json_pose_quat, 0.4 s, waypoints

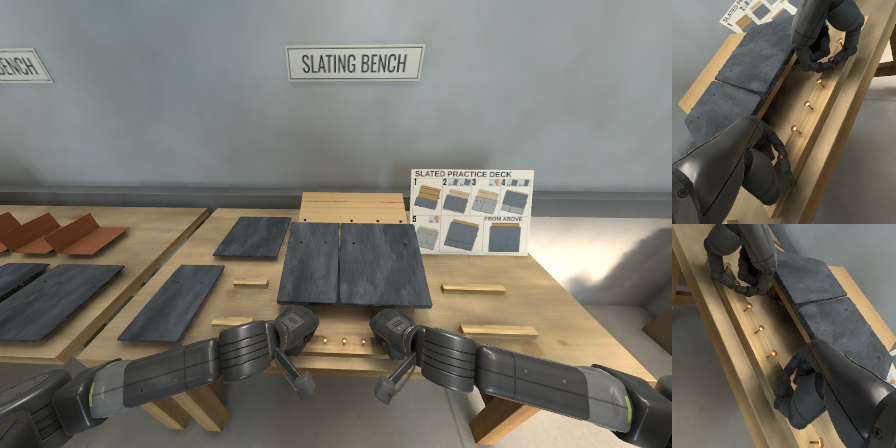R 422 -89 798, 17 -4 -99, 83 54 12, 0, tips 17 36 106, 19 51 108, 7 43 71, -10 40 63, -22 40 56. L 420 95 797, 16 4 -99, -85 52 -12, 0, tips 18 -36 106, 19 -51 108, 6 -44 70, -10 -40 62, -22 -39 56. Base. Head 3 28. Camera 138 5 1330, 83 5 -56, 5 -100 -1
{"right": {"position": [0.422, -0.089, 0.798], "rotation": [0.083, 0.478, 0.874, 0.022], "gripper": 0.000, "thumb": [0.017, 0.036, 0.106], "index": [0.019, 0.051, 0.108], "middle": [0.007, 0.043, 0.071], "ring": [-0.010, 0.040, 0.063], "little": [-0.022, 0.040, 0.056]}, "left": {"position": [0.420, 0.095, 0.797], "rotation": [0.080, -0.490, 0.868, -0.021], "gripper": 0.000, "thumb": [0.018, -0.036, 0.106], "index": [0.019, -0.051, 0.108], "middle": [0.006, -0.044, 0.070], "ring": [-0.010, -0.040, 0.062], "little": [-0.022, -0.039, 0.056]}, "base": [0.000, 0.000, 0.000], "head": [0.051, 0.489]}

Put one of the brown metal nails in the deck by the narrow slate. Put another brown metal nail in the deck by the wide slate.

{"right": {"position": [0.422, -0.089, 0.799], "thumb": [0.018, 0.038, 0.105], "index": [0.019, 0.049, 0.107], "middle": [0.007, 0.043, 0.069], "ring": [-0.010, 0.041, 0.061], "little": [-0.021, 0.040, 0.056]}, "left": {"position": [0.420, 0.095, 0.799], "thumb": [0.018, -0.039, 0.105], "index": [0.020, -0.049, 0.106], "middle": [0.006, -0.044, 0.069], "ring": [-0.010, -0.041, 0.061], "little": [-0.021, -0.040, 0.056]}}
